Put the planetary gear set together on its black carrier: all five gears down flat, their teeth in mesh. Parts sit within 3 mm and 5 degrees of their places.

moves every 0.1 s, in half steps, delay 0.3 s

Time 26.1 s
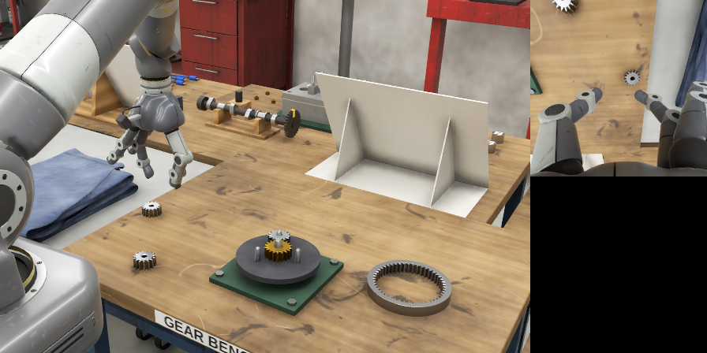C525 R445640548500600499423501563056t500460675i530621661m500539678r470624657e461524461

R499520502
R500508500i500503497
R500502500i500503497
Ri500503497
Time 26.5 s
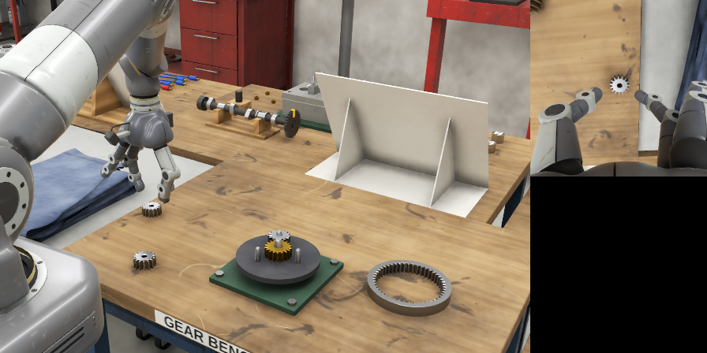C525 R440650552500600499425501566056t500460675i530619662m500539678r470624657e456533467

Ri500503497
R500500500
Ri500505496
hold
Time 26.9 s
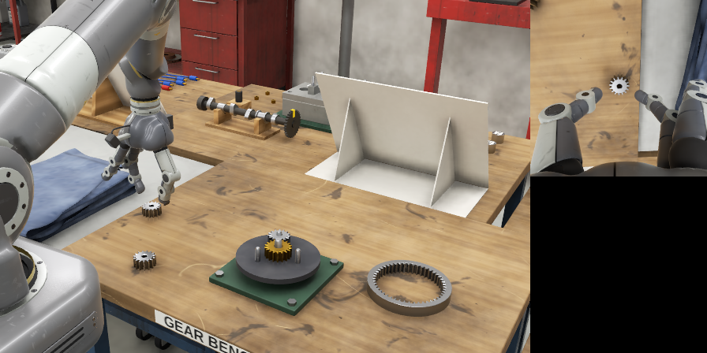C525 R440650552500600500424500565056t500460675i530616664m500539678r470624657e456533467

hold
R500508500i500505496
R500518500i500504496
R500530500
R500536500i500504496
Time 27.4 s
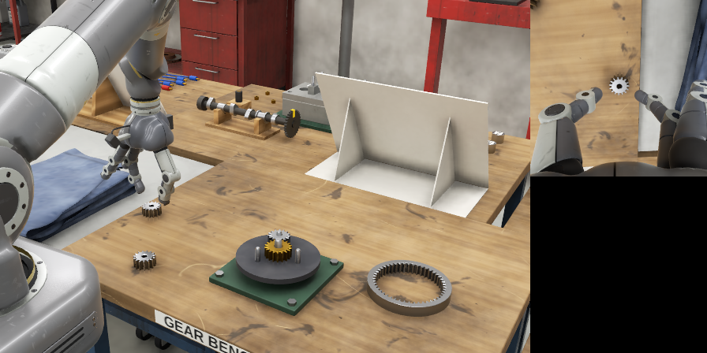C525 R440650552500600500424500565056t500460675i530620661m500539678r470624657e456533467

R500532500
R500522500
R501512498
hold
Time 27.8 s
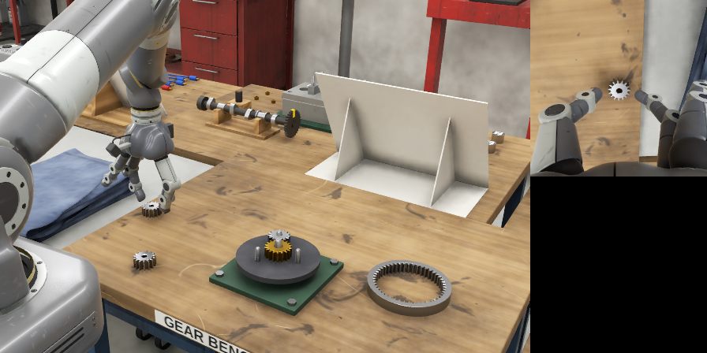C525 R439656552500600500424500565056t500460675i530621661m500539678r470624657e456537469

R500500500
Ri500505496
R500500500t500504500i500503497m500496500
Rt500511500m500488500
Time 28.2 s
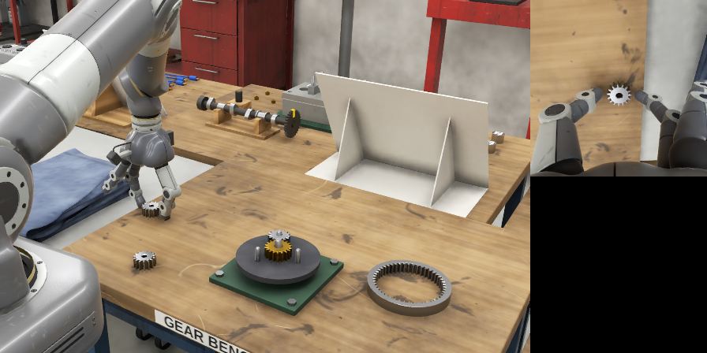C525 R439659552500600500424500565055t500460675i530621660m500539678r470624657e456539470

Rt500511500i500501499
Rt500511500m500488500
Rt500511500m500501500
Rt500504499i500499501m500492498r500499501
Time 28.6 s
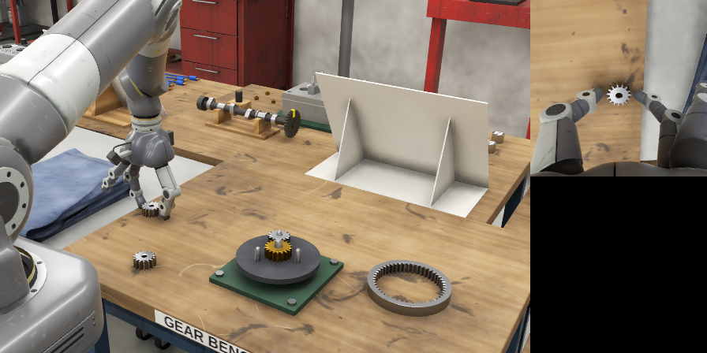C525 R439659552500600500424500565049t500463675i530624658m500535678r470624657e456539470

Rt500513495i500494505m500476491r500496504
Rt500520492i500493506m500460483r500493506
R500498500t500523490i500493506m500459481r500492506
R500488500t500525490i500492506m500460482r500492506
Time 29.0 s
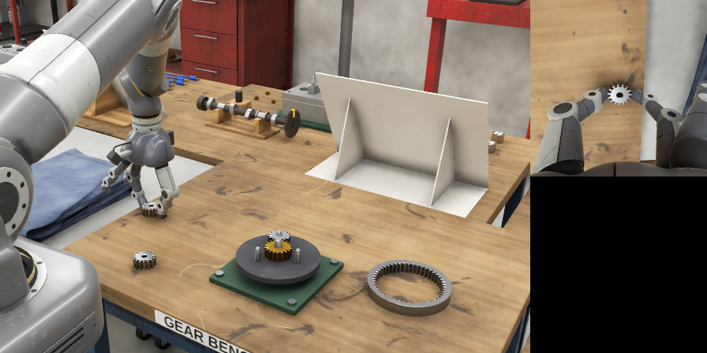C525 R440659552500600500424500565037t500471676i530625657m500531679r470624657e456538470

R500474500t500526490i500492506r500492506
R500456500t500525490i500492506r500492505
R503440497i500492505m500460482r500492505
R510422489500502500500i500492505r500492505
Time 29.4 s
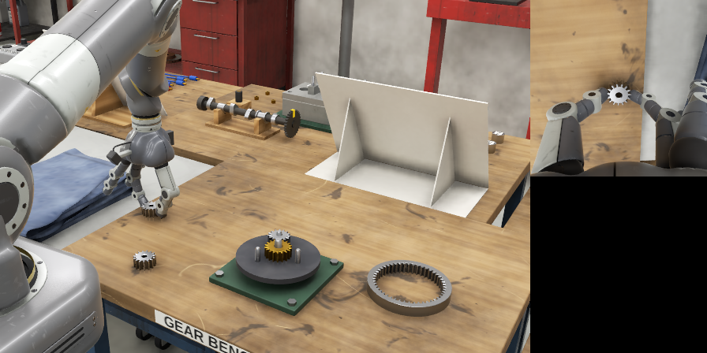C525 R439659552500600500424500565033t500471675i530617664m500527678r470616664e456538469

R522416476500504500500i500493504r500492505e518442464
R539430457500504500500i500493504r500492505e532440454
R558452440500506500500i500494503r500491504
R566474430497508501500
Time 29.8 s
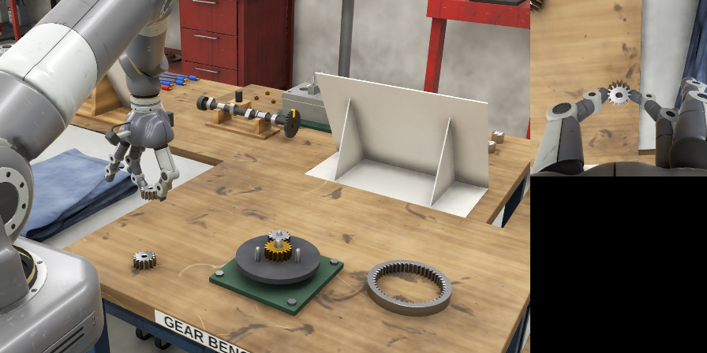C525 R440646551500600500425500566033t500471675i530607671m500527678r470607670e457530466

R568488425497508501500i500496502r500495502
R570496425498506499500i500496502
R570498425498506499500
R570498425497508501500
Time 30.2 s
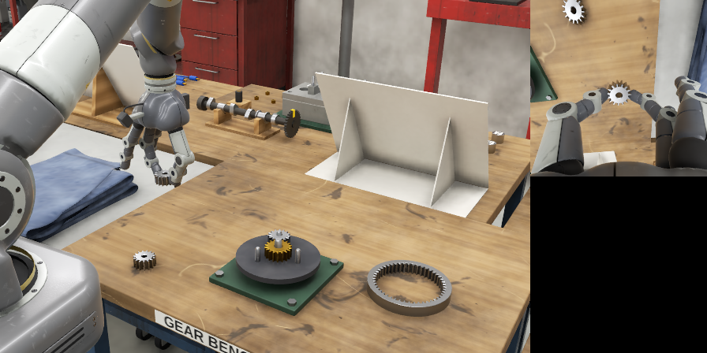C525 R452635539500600501428500569033t500471675i530600674m500527678r470596675e464516454

R570498425499508502500
R569500427500508500500
R568500425498506499500e528478446
R568500425498506499500e528482446
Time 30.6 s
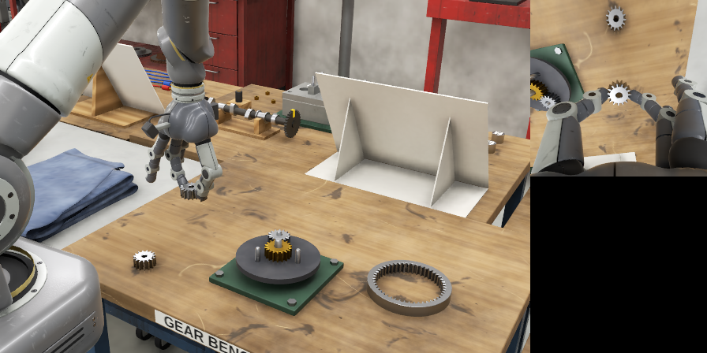C525 R467634523500600500432500573033t500471675i530596676m500527678r470595676e472508442

R569500427498508499500
R566504430500506500500
R559508437500504500500
R547512447
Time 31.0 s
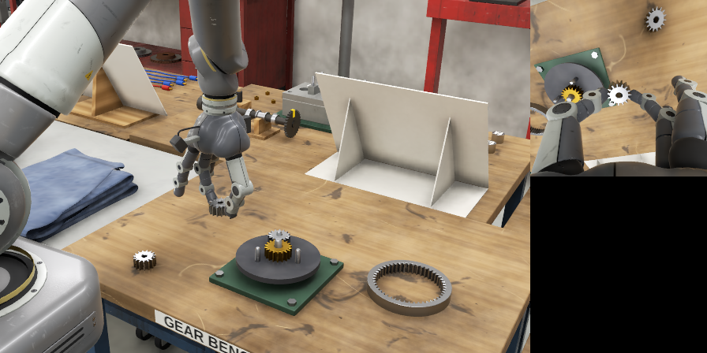C525 R482635506500600500435500576033t500471675i530596676m500527678r470595676e478503430

R535514462
R521512478498500499500
R510510491
R503506497
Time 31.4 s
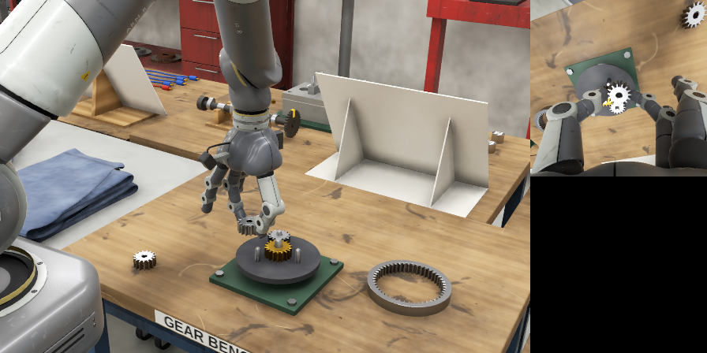C525 R495636492500600501438499578033t500471675i530596676m500527678r470595676e482500420

hold
hold
hold
hold
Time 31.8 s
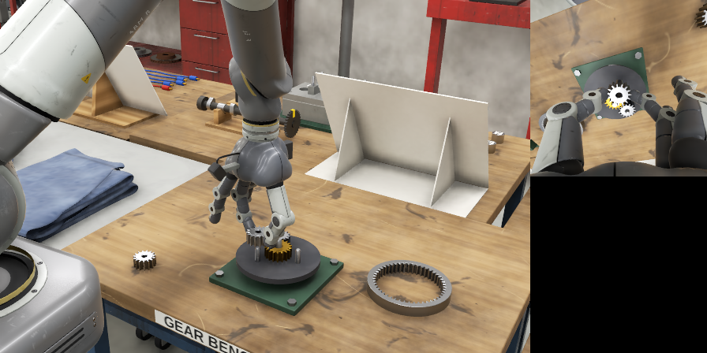C525 R498639489500600500438500578033t500471675i530596676m500527678r470595676e483501420

R497506501
R496514501500502500500
R498514499
R500512500
R501512498
R500512500
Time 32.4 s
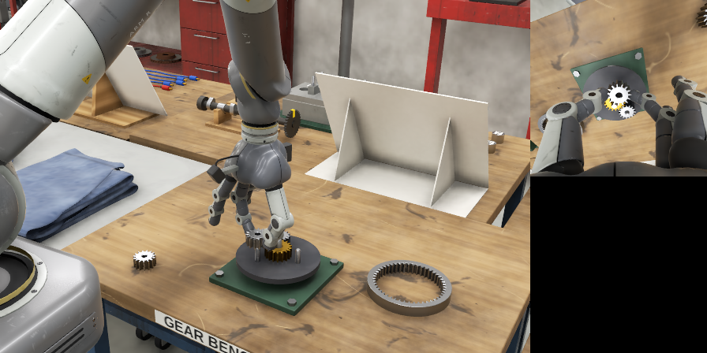C525 R498640489500600500438500579033t500471675i530596676m500527678r470595676e484502421

R500514500
R499516497
R498518499
R498520499
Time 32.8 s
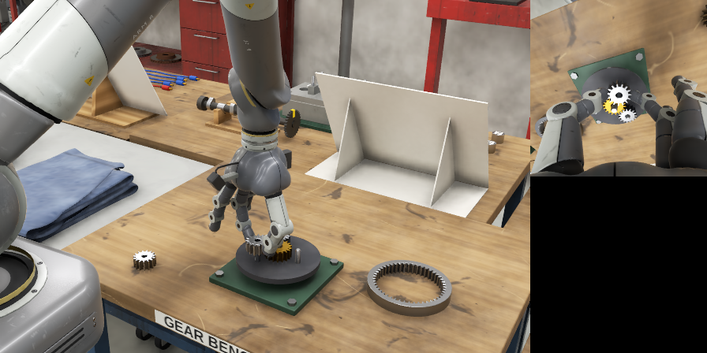C525 R498643489500600500439500579033t500471675i530596676m500528678r470595676e484503422

R498516499
R498510499
hold
hold
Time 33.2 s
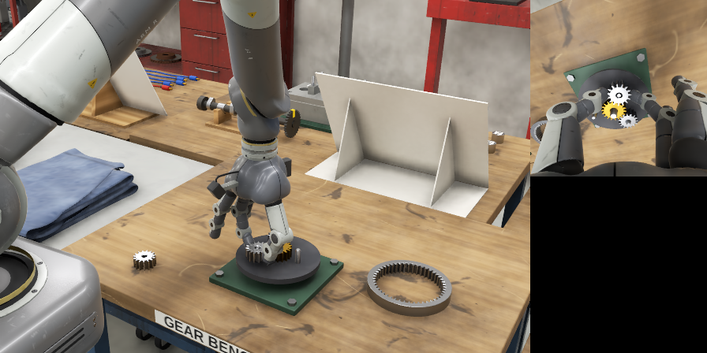C525 R498648489500600500439500579033t500471675i530596676m500528678r470595676e486505424

hold
Rt500513496m500479493
Rt500501500m500499500
R499498497t500498500m500501500
R499496497t500498500m500502500
R500488500t500497500m500503500
